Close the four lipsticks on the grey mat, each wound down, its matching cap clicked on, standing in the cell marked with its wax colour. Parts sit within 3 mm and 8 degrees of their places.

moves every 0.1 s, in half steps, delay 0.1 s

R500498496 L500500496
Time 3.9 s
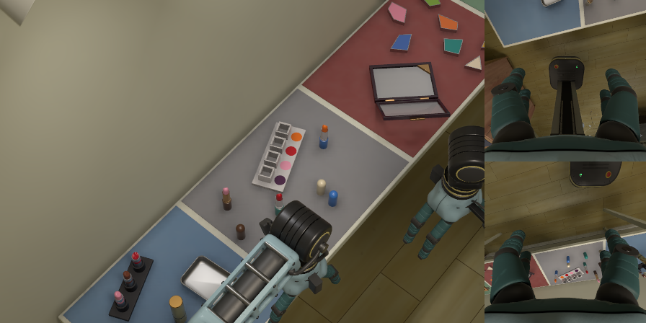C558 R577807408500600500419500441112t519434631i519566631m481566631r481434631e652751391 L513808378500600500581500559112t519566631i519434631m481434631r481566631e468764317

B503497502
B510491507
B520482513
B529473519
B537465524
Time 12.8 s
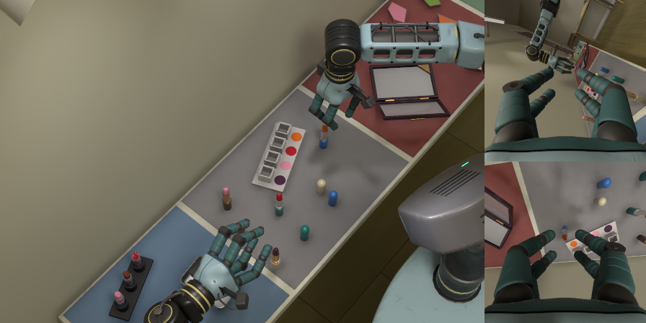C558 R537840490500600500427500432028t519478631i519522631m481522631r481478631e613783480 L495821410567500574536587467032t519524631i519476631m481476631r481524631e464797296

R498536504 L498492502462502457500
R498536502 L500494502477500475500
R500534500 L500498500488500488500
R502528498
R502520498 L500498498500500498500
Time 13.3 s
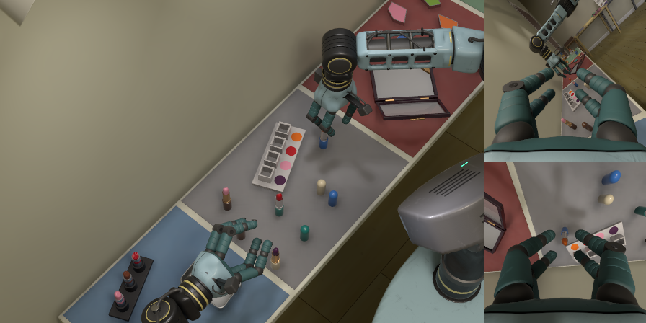C558 R536847491500600500427500432028t519478631i519522631m481522631r481478631e612786480 L494820410567500574552571452032t519524631i519476631m481476631r481524631e464796297

R502514498 L502498498
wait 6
R502498500 L502498498
hold
hold
R502510502
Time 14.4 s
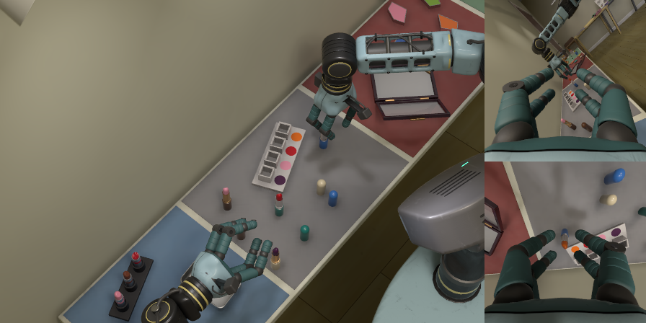C558 R536849491500600500427500432028t519478631i519522631m481522631r481478631e612786480 L494820410567500574552571453032t519524631i519476631m481476631r481524631e464796297

R502526502 L502500498
R502550502
R504566500
R502562498
R502548498502500500500
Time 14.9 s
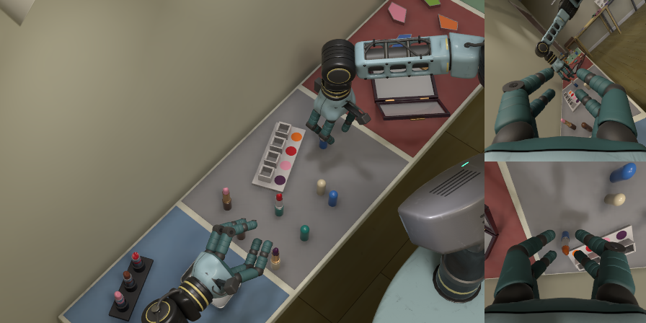C558 R536857492500600500427500432028t519478631i519522631m481522631r481478631e611790480 L494820410567500574552571453032t519524631i519476631m481476631r481524631e464796297

R502528498 L502498498
hold
hold
hold
hold
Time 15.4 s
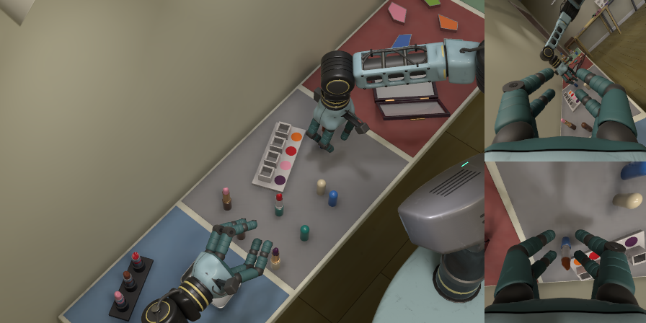C558 R536862492500600500427500432028t519478631i519522631m481522631r481478631e611791480 L494820410567500574552571453032t519524631i519476631m481476631r481524631e464796297

Rt500503500i500496500m500489499r500511499
Rm500485497r500515497
Rt500503500m500485496r500515496
Rm500485495r500515495
Rm500484493r500516493
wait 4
R500488496498500500500
R500472492496498502500
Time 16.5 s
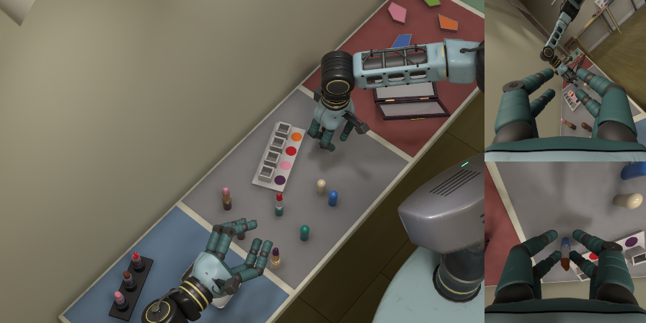C558 R536862491500600500427500432021t519482631i519518631m481513630r481487630e611791480 L494820410567500574552571453032t519524631i519476631m481476631r481524631e464796297

R495442480488492510500e518482499
R491414464479484521500e534476499
R484384441465474537500e546478494
R479366421456464550500e558482490
R475364407450458564500
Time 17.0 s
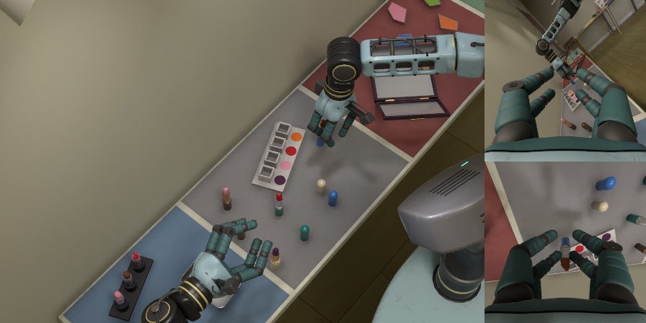C558 R534847484487598486435481426020t519482631i519518631m481513630r481487630e618787480 L494820410567499574552571453032t519524631i519476631m481476631r481524631e464796297

R470374397448456572500
R468404393451458580500
R466434389453460586500
R464468387455464590500
R460492387457470592500
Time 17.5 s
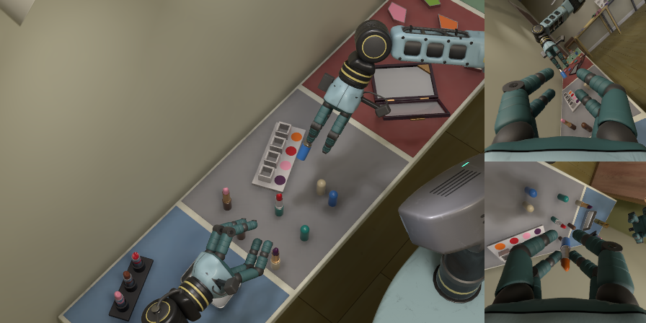C558 R526826462452570447483433427020t519482631i519518631m481513630r481487630e629790477 L494820410567500574552571453032t519524631i519476631m481476631r481524631e464796297

R458508387459478593500 L504500500
R458516389463484591500 L506500506
R463518401469490581500e482586491 L519500519
R469516419476496567500e479594485 L533498535
R478510445484500547500e485582483 L552498552
